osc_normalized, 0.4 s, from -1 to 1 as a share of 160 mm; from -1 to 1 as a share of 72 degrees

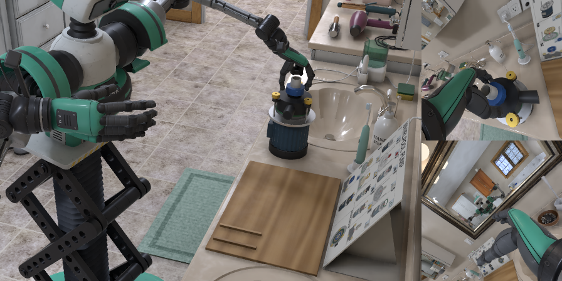R 426 -334 585, 31 95 -4, 95 -31 6, 96, tips 15 -12 123, 21 106 124, 4 106 125, -13 107 122, -28 104 102. L 401 569 241, -1 0 -100, -77 -63 1, 64, tips 15 -7 125, 24 -86 125, 6 -87 126, -10 -40 66, -22 -39 60. Base. Camera 1015 -1106 1077, -41 75 -51, 87 50 4

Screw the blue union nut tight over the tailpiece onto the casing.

[0.000, 0.000, 0.000, 0.000, 0.000, 0.000, -1.00, 0.000, 0.000, 0.000, 0.000, 0.000, 0.000, 0.000, 0.000, 0.000, 0.000, 0.000, 0.000, 0.000, 0.000, 0.000, 0.002, -0.001, 0.006, 0.002, -0.006, 0.187, -0.35, 0.000, 0.000, 0.000, 0.000, 0.000, 0.000, 0.000, 0.000, 0.000, 0.000, 0.000, 0.000, 0.000, 0.000, 0.000, 0.000, 0.000, 0.000]
